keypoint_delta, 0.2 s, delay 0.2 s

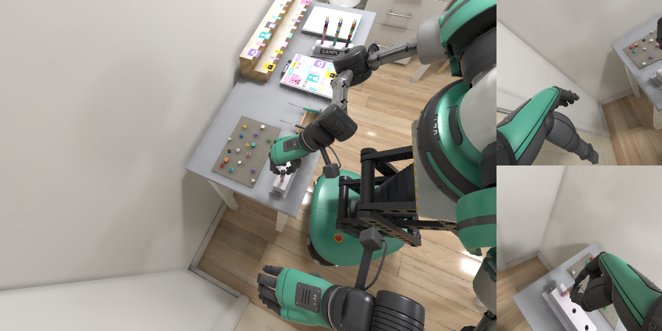R 41 600 234, -1 100 -10, -100 0 4, 6, tips 15 31 124, 16 61 126, 7 44 67, -10 41 60, -21 41 54. L 42 521 -38, 0 100 0, 98 0 -22, 96, tips 15 12 123, 21 -106 124, 4 -106 125, -13 -107 122, -28 -104 102. Base. Camera 1537, -9 92 39, 100 10 0

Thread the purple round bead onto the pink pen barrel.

R499482501504500500495500501t500497500i499505500m500498505r500498504l500499503 L500500500 B500500500
